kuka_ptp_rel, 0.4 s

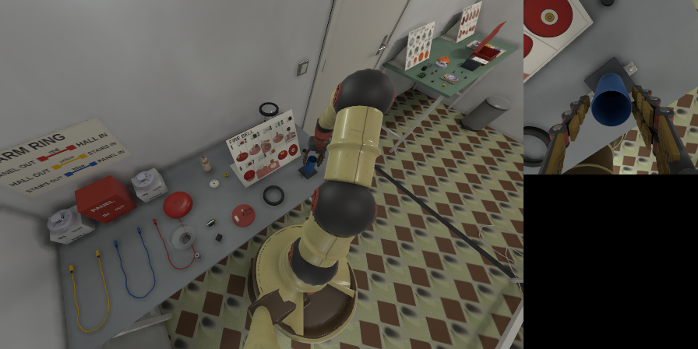R joints 42 18 36 90 0 36 166, 442 -374 109, 0 -1 -100, -47 -88 1, 64. Torso joints 255. Base. Camera 37 155 933, 47 -25 -85, -46 -89 0

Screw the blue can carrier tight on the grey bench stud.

PTP_REL {A1 0.15, A2 0.12, A3 -0.04, A4 -0.07, A5 0.38, A6 0.03, A7 -41.87}
